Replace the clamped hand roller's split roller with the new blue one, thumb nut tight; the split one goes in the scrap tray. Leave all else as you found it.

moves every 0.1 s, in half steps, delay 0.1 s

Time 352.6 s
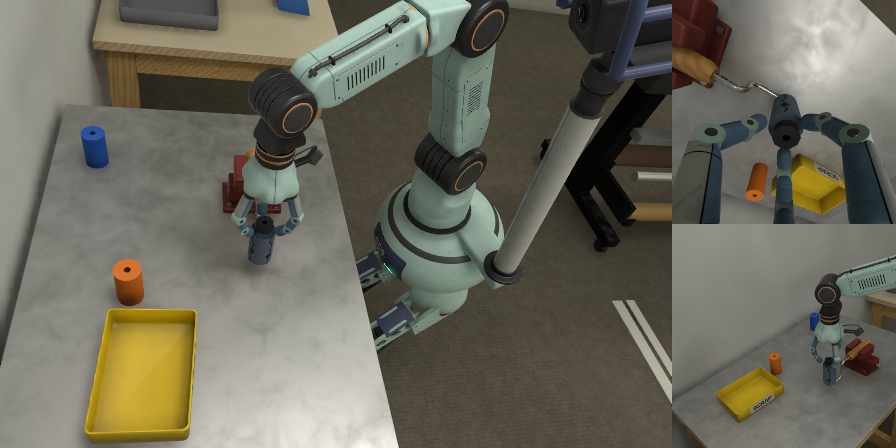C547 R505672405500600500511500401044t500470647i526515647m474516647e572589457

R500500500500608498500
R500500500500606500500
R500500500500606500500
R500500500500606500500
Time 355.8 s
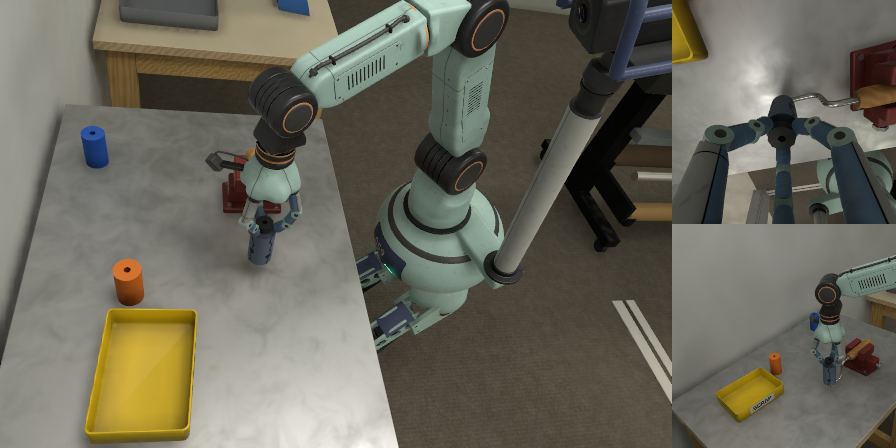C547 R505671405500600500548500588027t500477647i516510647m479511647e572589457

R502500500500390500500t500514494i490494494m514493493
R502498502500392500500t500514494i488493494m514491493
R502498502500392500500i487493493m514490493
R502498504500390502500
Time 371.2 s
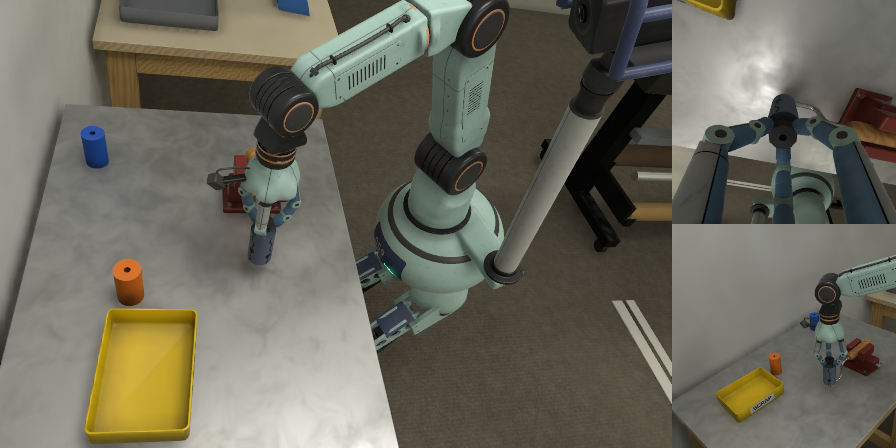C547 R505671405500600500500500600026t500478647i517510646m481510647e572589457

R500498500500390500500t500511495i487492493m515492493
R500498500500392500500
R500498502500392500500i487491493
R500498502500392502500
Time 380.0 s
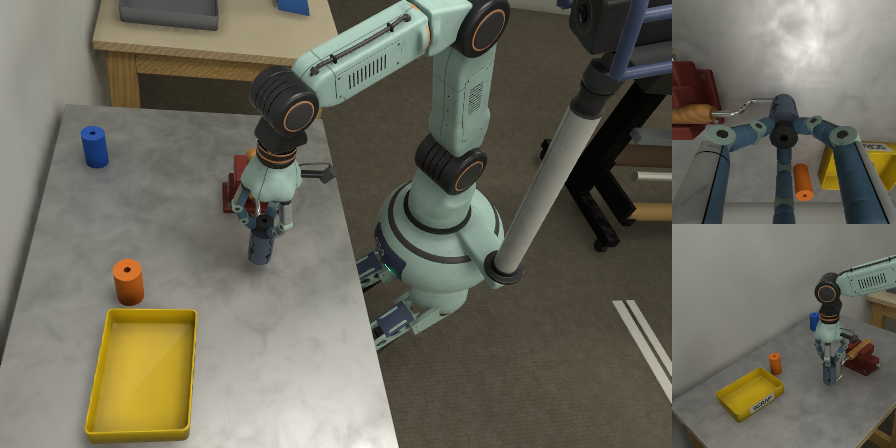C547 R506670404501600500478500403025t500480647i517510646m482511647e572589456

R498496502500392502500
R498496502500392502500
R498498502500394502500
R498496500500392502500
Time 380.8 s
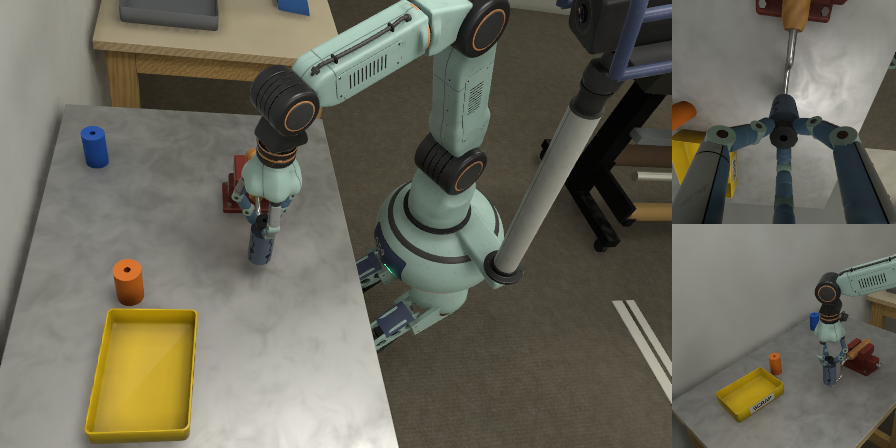C547 R505670405500600500599500487025t500480647i517510646m481511647e572589457

R500496500500400500500
R500496500500438500500
R500496500500480500500
hold
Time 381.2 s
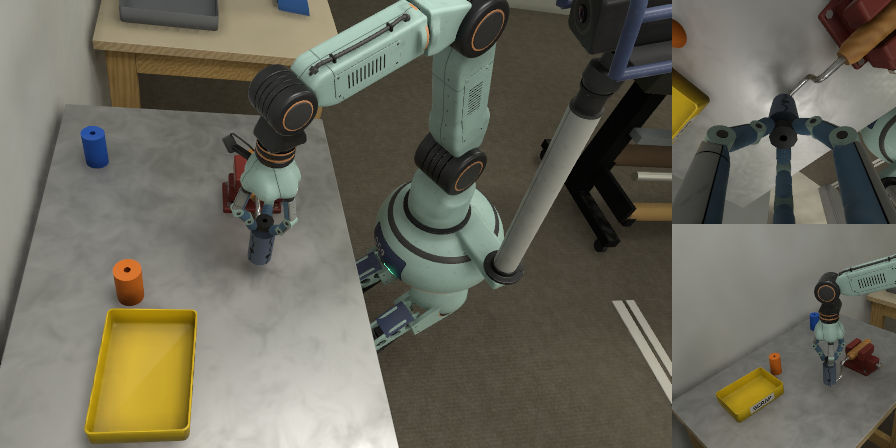C547 R505670405500600500590499543025t500479647i517510646m481510647e572589456

hold
Rt500509497i491493495m511493495
R500496500500504500500t500503499i497498499m504498499
R500496500500510500500t500499500i501501500m499500500
R500498500500518500500t500497500i503502500m497501500
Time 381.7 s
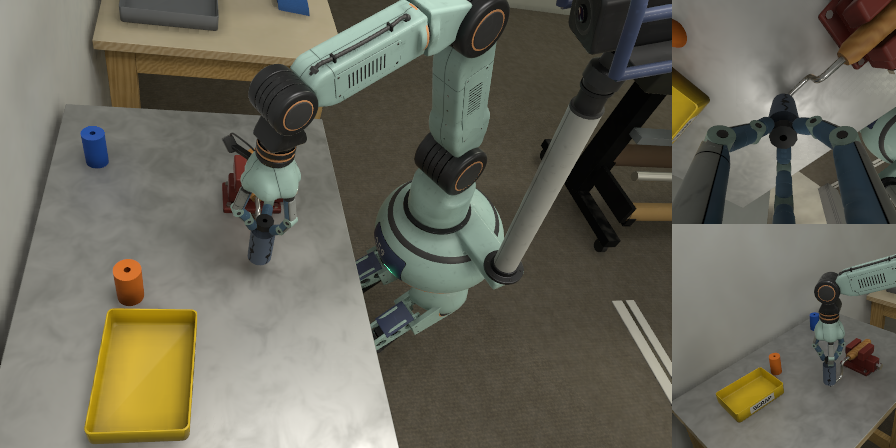C547 R505670405500600500591500542027t500479647i518510647m481511647e572589456

R500498500500550500500t500495499i504503499m496502499
R500500500500584500500t500495499i505503499m495502499
R500502500500600500500t500497500i504502500m497502500
R502502500500604500500m499501500
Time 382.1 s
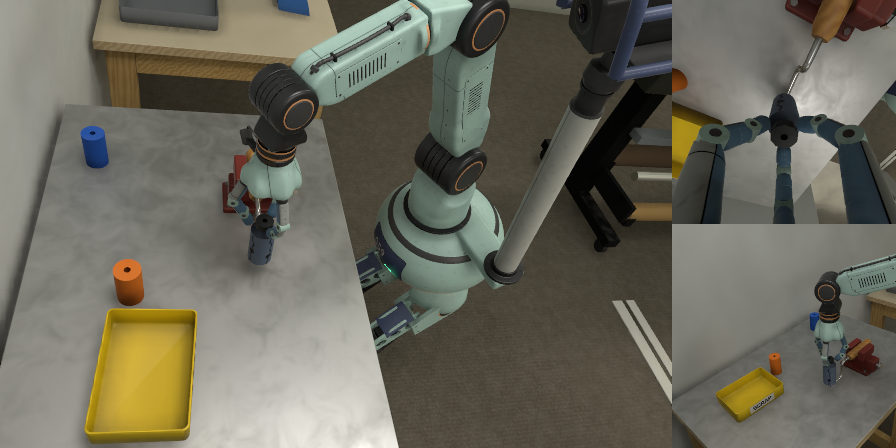C547 R505670405500600500600500497037t500473646i522513646m477513646e572589457

R502500500500602500500
R500500500500602500500
R498500500500602498500
R500500500500604498500
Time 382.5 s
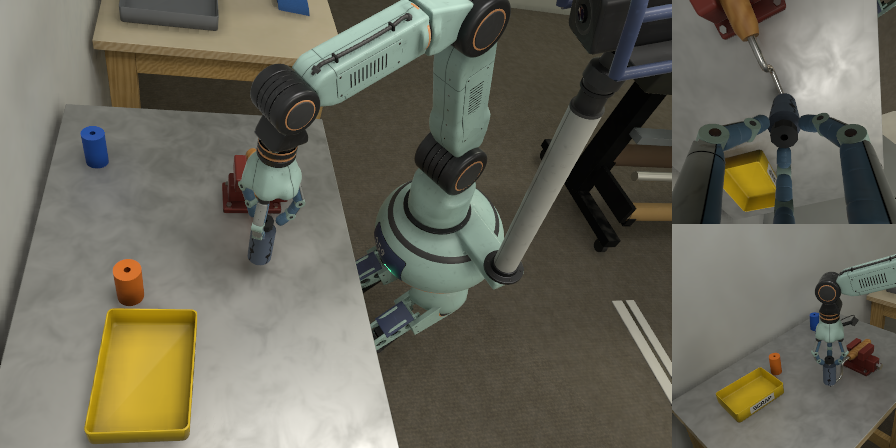C547 R505670405500600500568500427039t500473647i524513646m476514647e572589457

R500502500500602500500
R500502500500600500500
R500500500500602500500
R500500500500602500500
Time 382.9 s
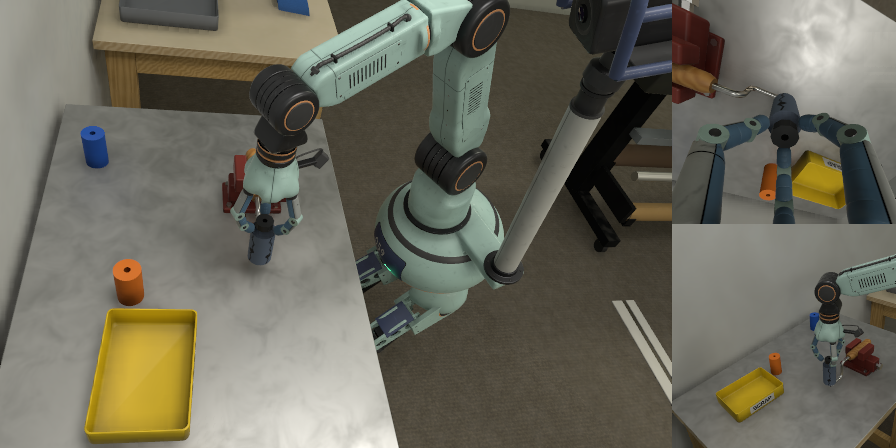C547 R505670405500600500497500400039t500473647i524513646m476514647e572589456

R500500500498602500500
R500500500498602500500
R500500500500602498500
R500500500500600498500
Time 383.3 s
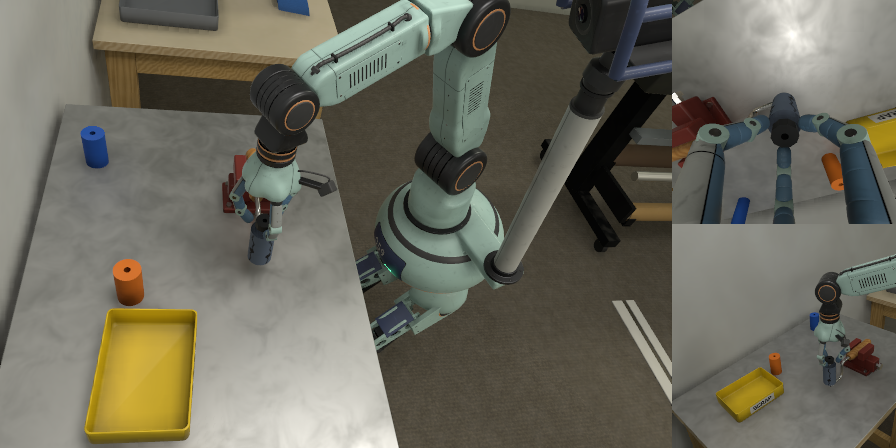C547 R505670405500600500427500431039t500473647i524513646m476514647e572589457

R500500500500602500500
R500500500500602500500
R500500500500602500500
R500502500500600500500
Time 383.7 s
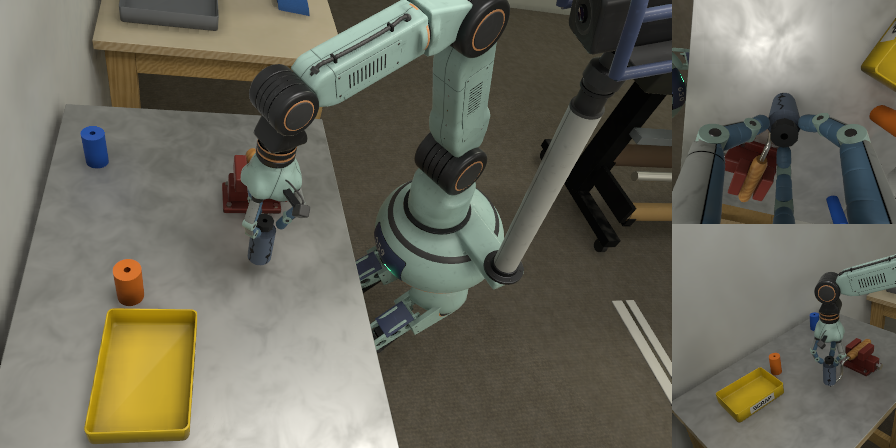C547 R505670405500600500400500502039t500473647i524513646m476514647e572589456

R500502500500602500500
R500500500500604500500
R500500500498602500500
R500500500498602500500
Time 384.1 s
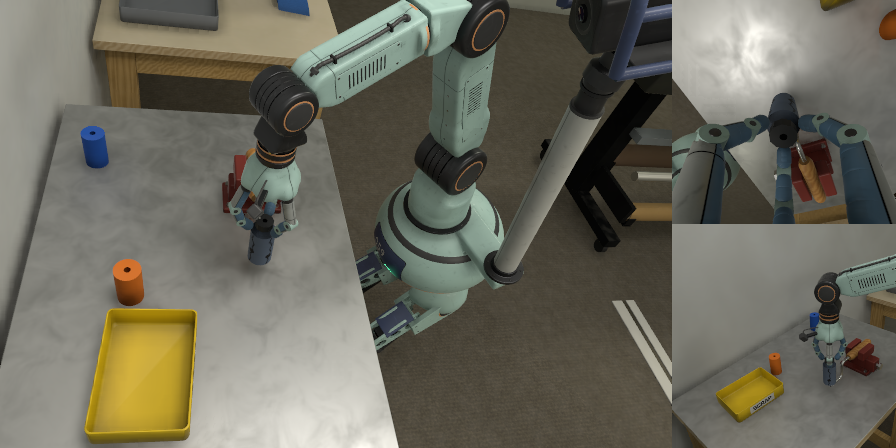C547 R505670405500600500431500572039t500473647i524513646m476514647e572589456

R500500500500602500500
R500500500500594500500
R500500500500558500500
R500500500500520500500
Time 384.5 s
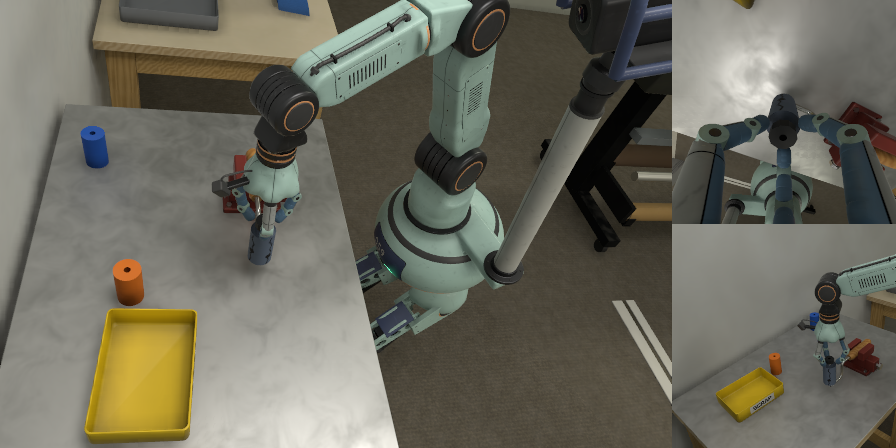C547 R505670405500600500495500600039t500473647i524513646m476514647e572589457

hold
hold
R500500500500498500500t500506500i496498500m504497500
R500500500500496500500
R500500500500496500500t500506500i496498500m504498500
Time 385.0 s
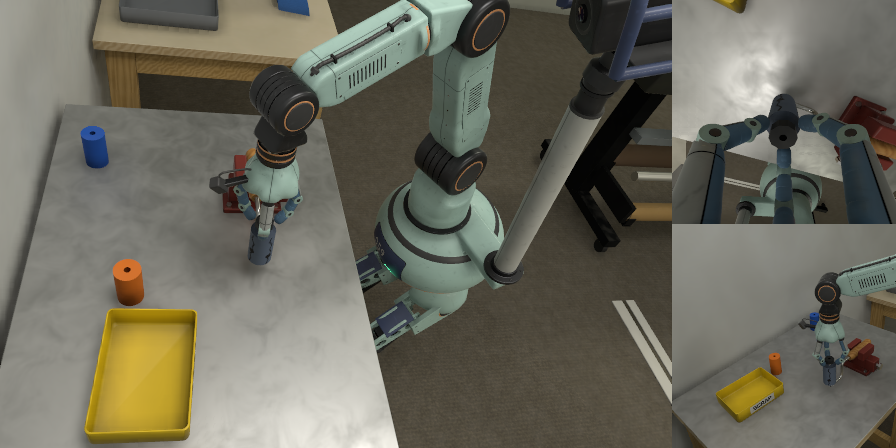C547 R505670405500600500498500600037t500474647i523513646m477513647e572589457

Rt500501500i496498500m505498500
R500500502500496500500i496498500m505498500
R500500502500486500500i496498500m500500499
R500500500500452500500t500503499i499499500m502499499
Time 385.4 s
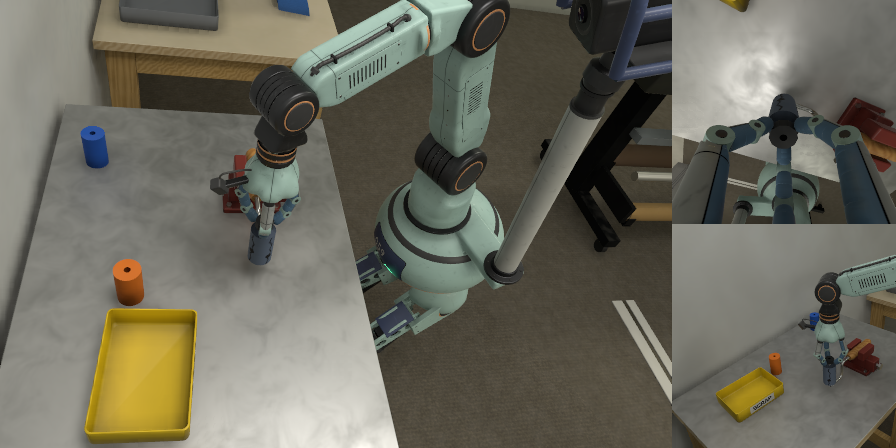C547 R505670405500600500495500600028t500477647i519511647m481511647e572589457

R500500500500416500500t500508497i495497497m507496497
R500500500500400500500t500512496i491493495m512493495
R500500500500398500500t500514494i487490492m514492493
R500498500500398500500i488490493
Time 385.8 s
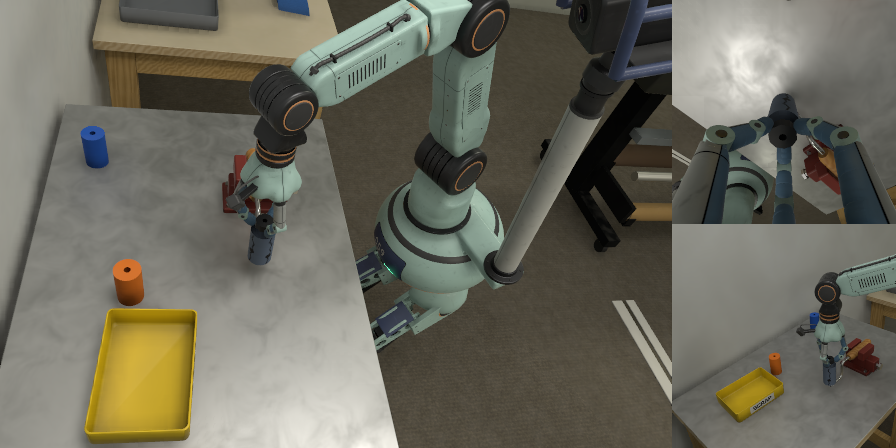C547 R505670405500600500444500583026t500478647i517511646m483510646e572589457

R500498500500398502500
R502498500500398502500t500512495
R502498500500398500500m512491494
R500498502500396500500
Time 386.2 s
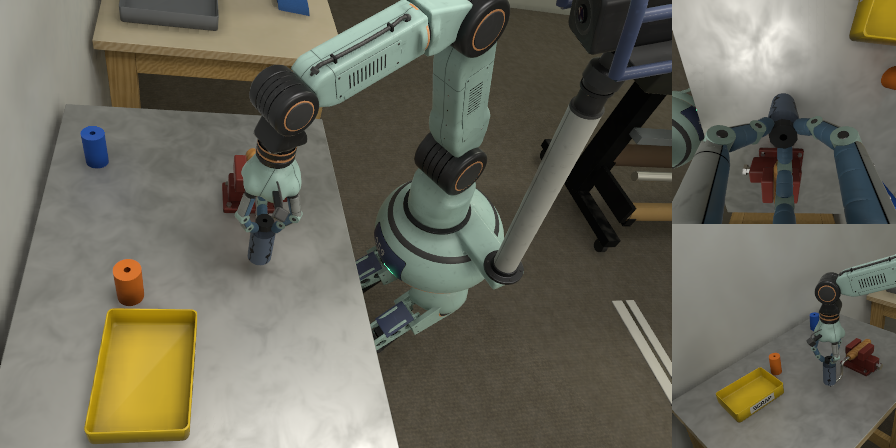C547 R505670404500600500402500520025t500479647i517511646m484511646e572589457

R500498502500398500500
R502498502502396502500
R502498502500398502500
R502498502500398500500
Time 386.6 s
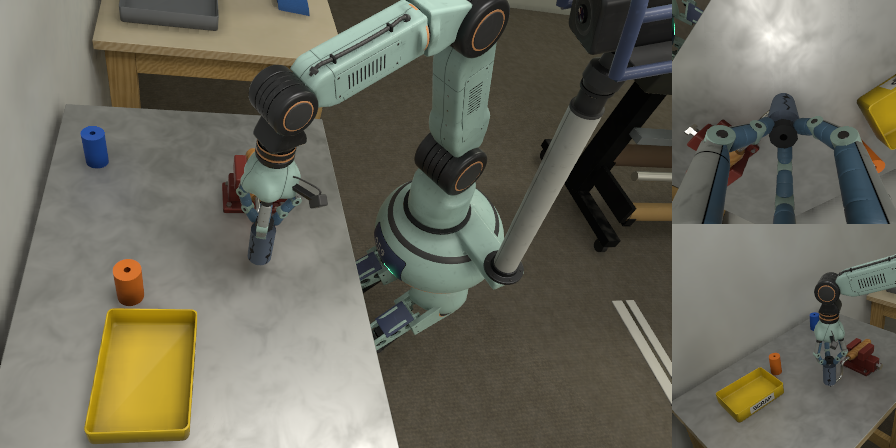C547 R505670404500600500417500444025t500479647i517511646m484511646e572589457

R500496502502398500500
R500496502502398500500i488488493m511490493
R500498502500398500500
R500498504500396500500
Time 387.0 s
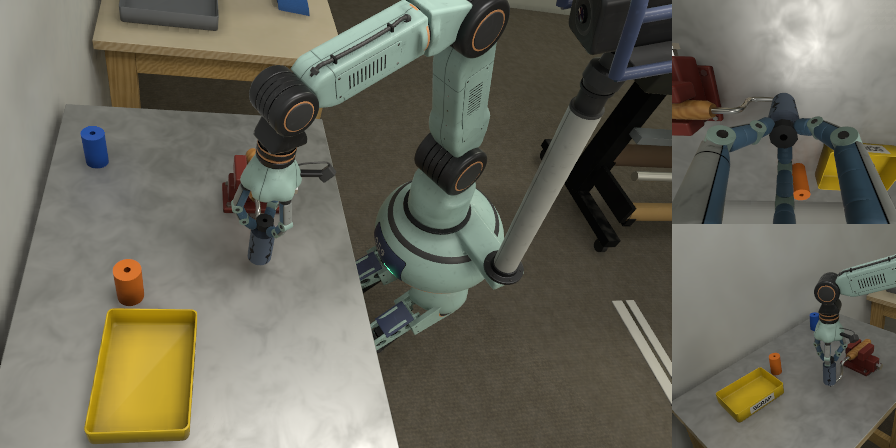C547 R505670404500600500480500402025t500479647i517511646m483511646e572589456

R500496504500396502500
R500496502500398502500
R500496502500398500500
R498496502500398500500
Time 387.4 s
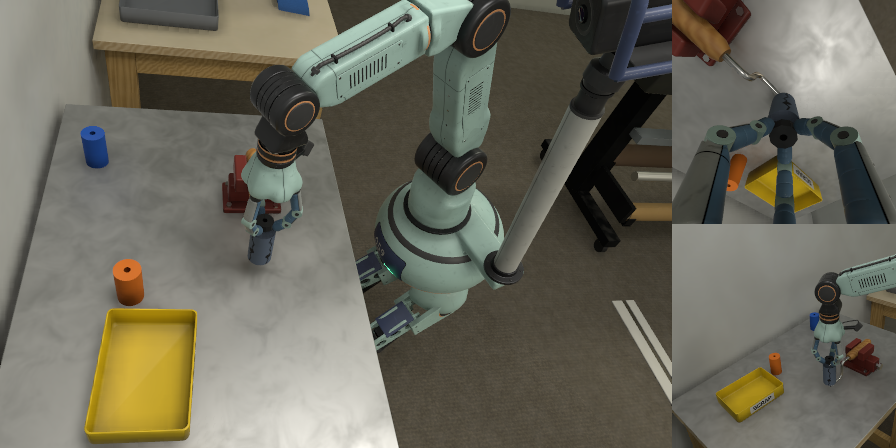C547 R506670404500600500555500417025t500479647i517511646m483511646e572589457

R498496502500398502500
R498496502500398502500
R498496502500398502500
R498496502500398502500i490488493
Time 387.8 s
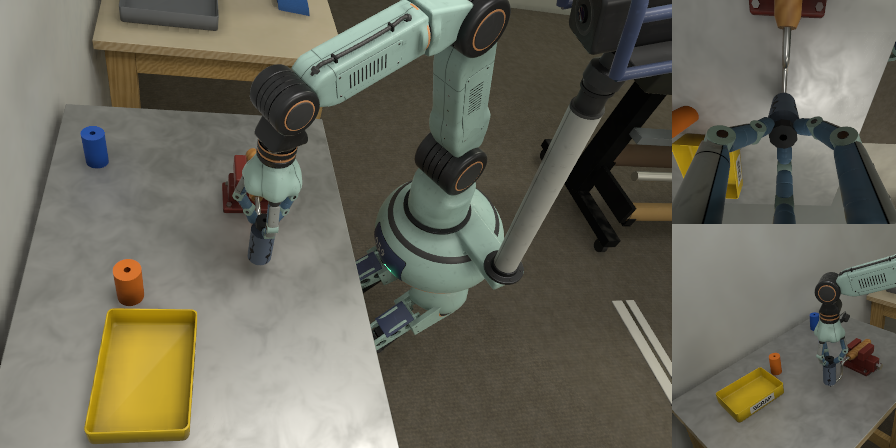C547 R506670404500600500598500480025t500479647i517511646m483511646e572589457

R498498502500404500500
R498498500500440500500
R500500500
Rt500511495i491492495m507492496
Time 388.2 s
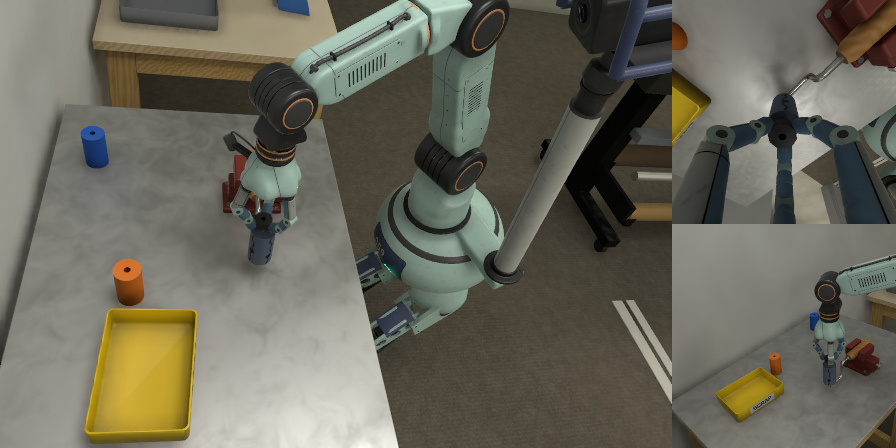C547 R505670405500600500590500543025t500478647i518509646m484510645e572589457

Rt500509496i493493496m505493497
R500498500
R504486502t500511496
R513476507500502500500
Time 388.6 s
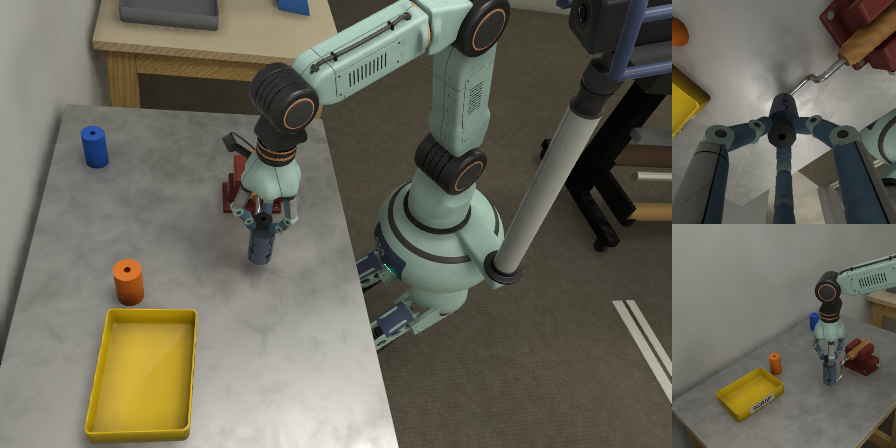C547 R505670405500600500590500544025t500477647i518509646m483510646e572589457

R542480523500510500500
R570494540500516500500
R581514547500518500500
R577538547502518498500t500513495i491492495m507492497
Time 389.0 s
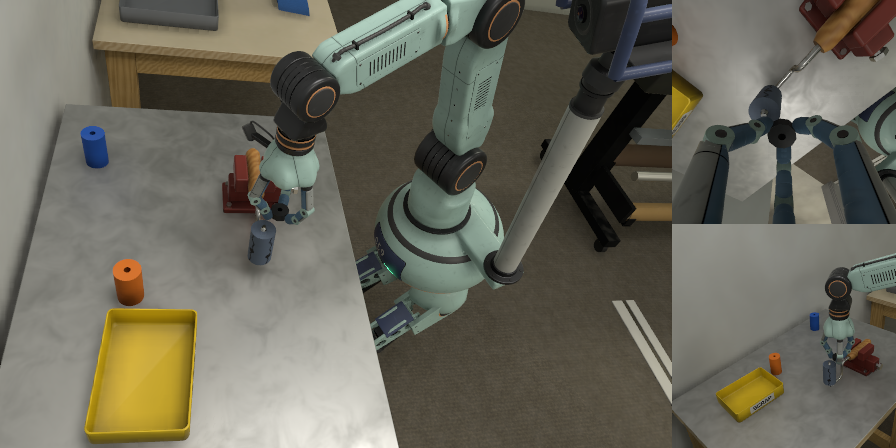C547 R514666410500600499593500537025t500477647i518509646m483510646e581585463

R559568535502514498500t500514494i490491494m509491495
R534590520500508500500i489490494
R517602510
R506600505
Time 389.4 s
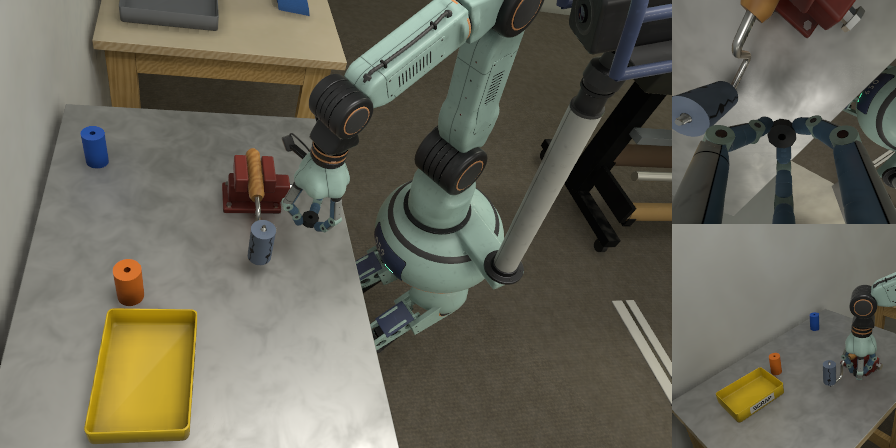C547 R527680417500600500596500528025t500478647i517509646m483509646e588584469

R502586502
R502562500
R502540500500500500500
R500526500
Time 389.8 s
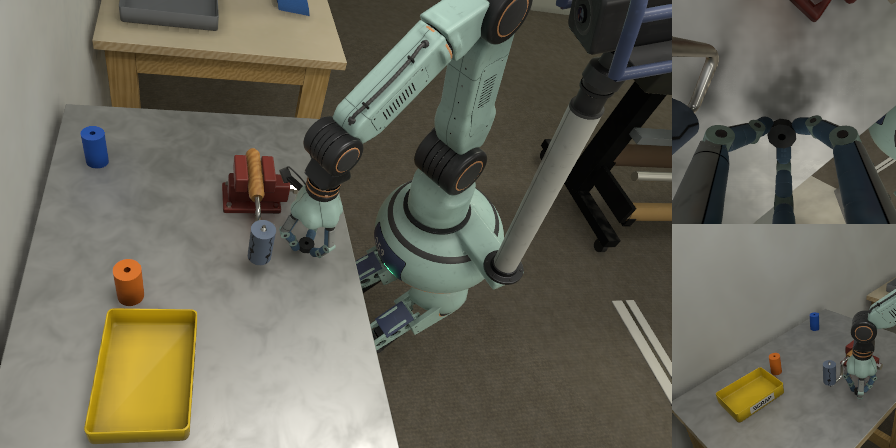C547 R528699418500600500596500528025t500478647i517509646m483509646e581585464

Rt500510496i494493496m504494497
R500504500
Rt500511496i492492496m506492497
Rt500512495i491491495m508491496
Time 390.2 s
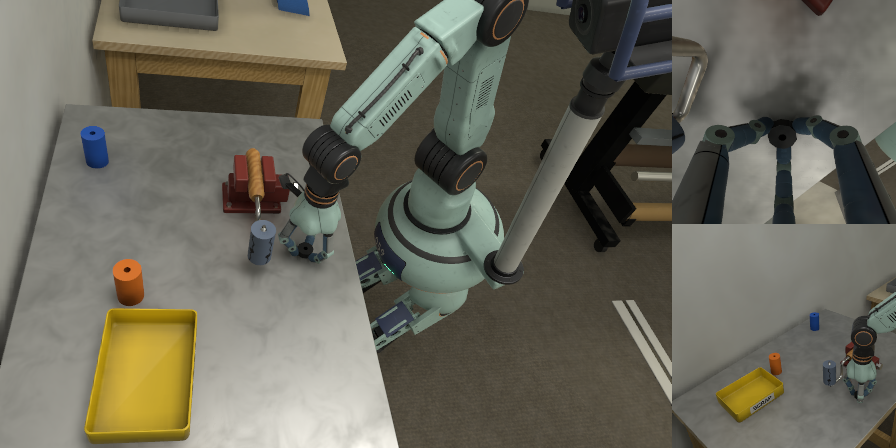C547 R528702418500600500596500528025t500478647i517510646m483510646e580586462

Rt500509497i493493496m506493497
R500502500500502500500t500503499i498497499m502498499
R500502500500504498500t500499500i501500500m499501500
R500502500500504498500t500497500i503502500m497502500
R500500500t500495500i504502500m495502500
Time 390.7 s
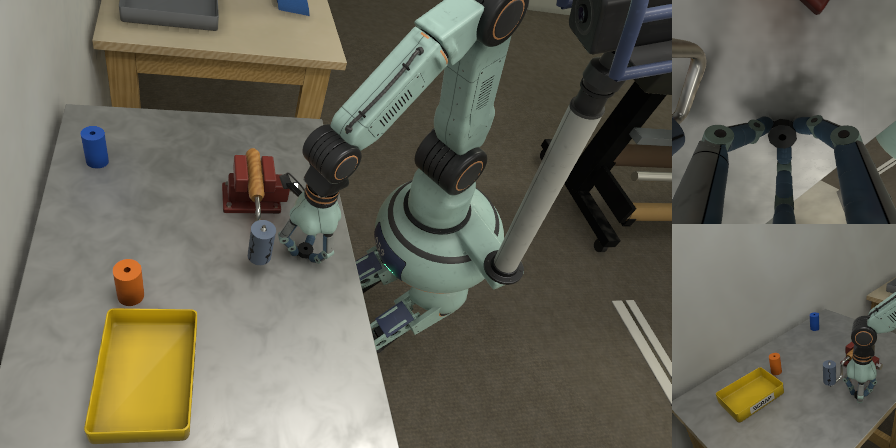C547 R528702418500600500597500526027t500477647i519510646m482511646e580586463

R500486500t500482500i516509500m484508500
R498468500500498502500t500474499i519511500m482510500
R496444498495498506500t500483499i515509500
R490426497491500511500t500494500m492505500
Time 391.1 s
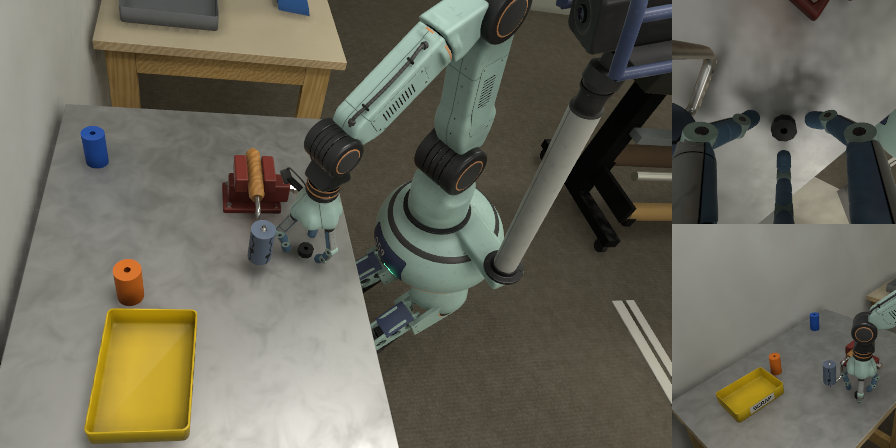C547 R528697418499600499597501526064t500456647i534519646m467519646e582585464

R484434496486502517500t500502500
R479452494480504522500
R477466491477506524500
R477472491475508523500
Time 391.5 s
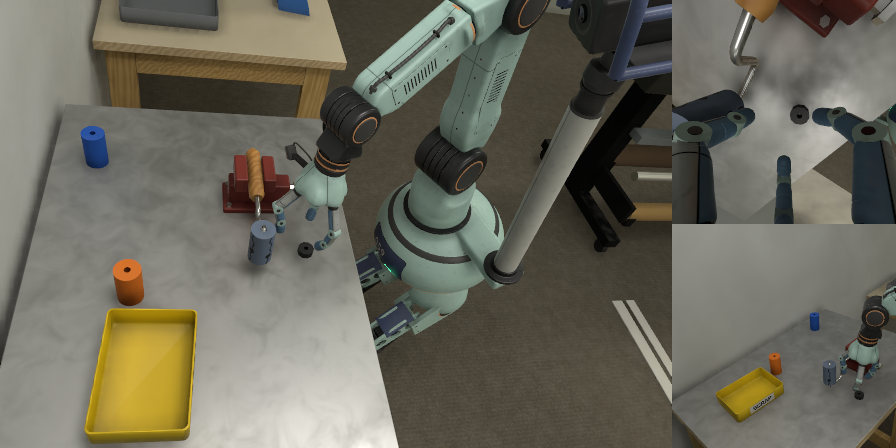C547 R523684416485598487596518523072t500456646i538522646m462522646e592583472

R477476493477506526500
R477476493479506526500
R479476492477506526500
R477478491477506526500
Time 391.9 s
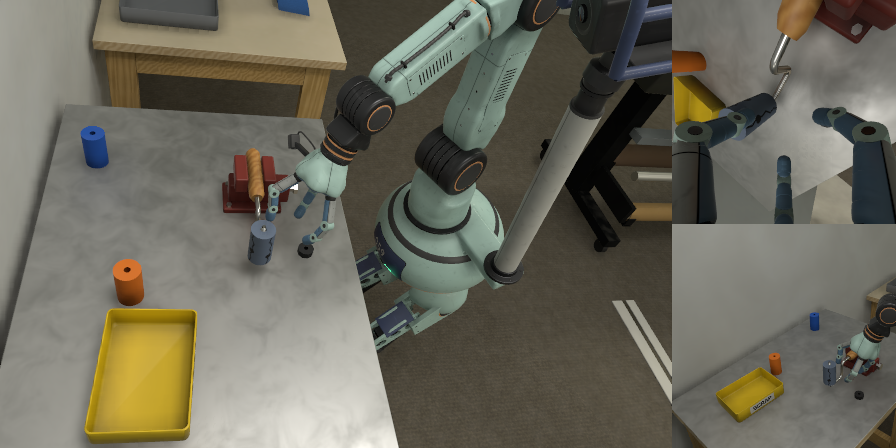C547 R518678414466590472591539513072t500456646i538522646m462522646e600583477

R473486489481506526500
R469496485483506522500
R464518478486504515500
R463536474493502509500
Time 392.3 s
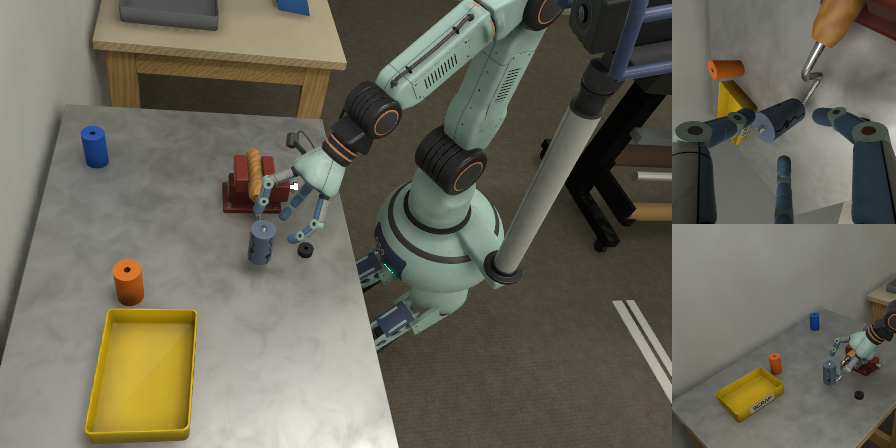C547 R511676410450578461584555503072t500456646i538522646m462522646e603583479

R470538479
R481528486
R493514493
R498504498
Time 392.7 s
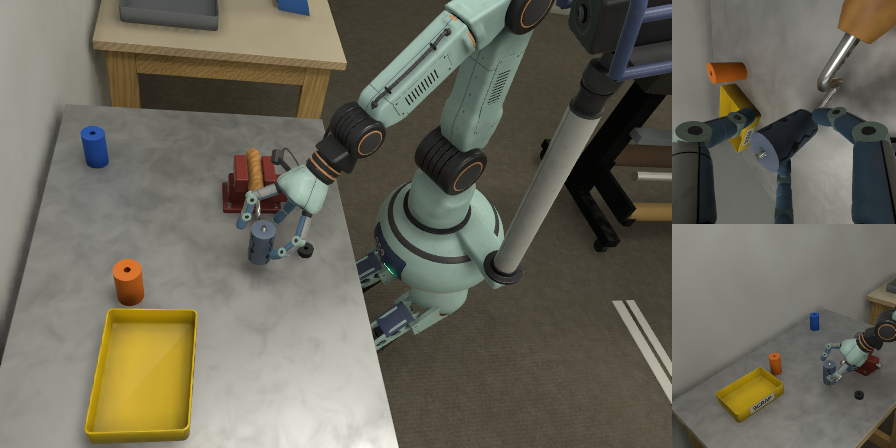C547 R505683406448576460582557501072t500456646i538522646m462522646e594583473

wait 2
Rt500505500i496498500m504498500
hold
Ri496498500m504498500
Rt500504500i496498500m504497500
